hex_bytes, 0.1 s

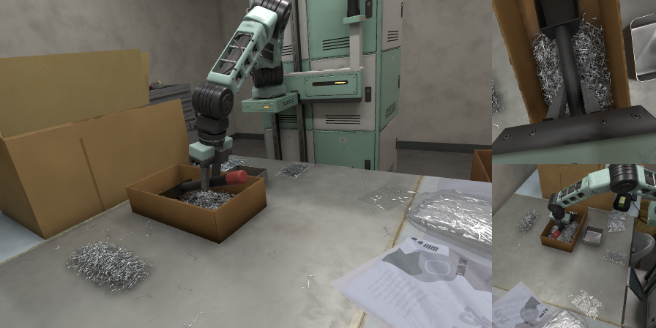R -134 298 735, -21 97 15, 60 0 80, 28. Camera 394, -4 33 94, 99 13 0

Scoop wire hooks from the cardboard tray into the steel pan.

7F3801804800800800FC9
